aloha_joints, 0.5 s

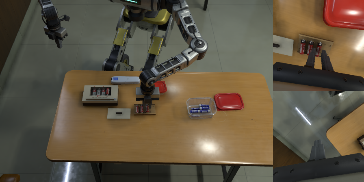R joints 78 71 -71 116 90 -99 51, 379 -310 677, 0 0 -100, 11 99 0, 0. L joints 72 42 -80 81 78 -86 61, 510 243 560, -1 0 -100, -38 93 0, 18. Torso joints 107. Base. Camera 1350 530 1755, -59 -24 -77, -36 93 -1
[1.263, 0.732, -1.399, 1.418, 1.353, -1.505, 1.062, 0.16, 1.361, 1.236, -1.241, 2.033, 1.568, -1.722, 0.891, 0.00, 0.107, 0.000, 0.000, 0.000]

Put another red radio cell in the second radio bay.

[1.233, 0.725, -1.405, 1.403, 1.335, -1.472, 1.057, 0.16, 1.361, 1.236, -1.241, 2.033, 1.569, -1.722, 0.891, 0.00, 0.107, 0.000, 0.000, 0.000]
